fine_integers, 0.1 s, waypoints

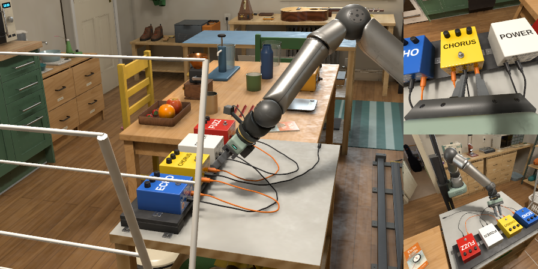R 173 -639 93, -6 -66 -75, -100 10 0, 23. Base. Camera 1487 -242 712, -88 -30 -36, -31 95 -4
17273,-63890,9342,17002,-18737,6500,2262,0,0,0

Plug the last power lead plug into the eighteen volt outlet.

10531,-59318,10051,14638,-20231,5650,2262,-5,1,0
